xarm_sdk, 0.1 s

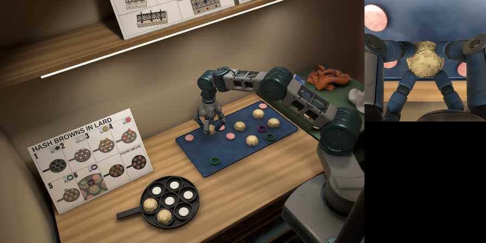R 659 169 77, 0 0 -100, 71 71 0, 44, tips 0 -31 157, 31 0 157, 0 32 157, -31 0 156. Base. Camera -227 685 1024, 69 -29 -66, -47 -88 -9
arm.set_servo_cartesian([658.6, 168.7, 76.7, 179.9, 0.0, 135.1])
arm.set_gripper_position(231)
arm.move_thumb(0.0, -31.1, 156.5)
arm.move_index(31.3, 0.0, 156.9)
arm.move_middle(0.0, 31.6, 157.0)
arm.move_ring(-30.9, 0.0, 156.5)
base.move(0.0, 0.0, 0.0)

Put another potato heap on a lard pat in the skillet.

arm.set_servo_cartesian([626.7, 202.2, 95.6, 180.1, 0.0, 135.1])
arm.set_gripper_position(154)
arm.move_thumb(0.0, -24.0, 153.9)
arm.move_index(18.9, 0.0, 152.0)
arm.move_middle(0.0, 17.9, 151.8)
arm.move_ring(-19.4, 0.0, 152.3)
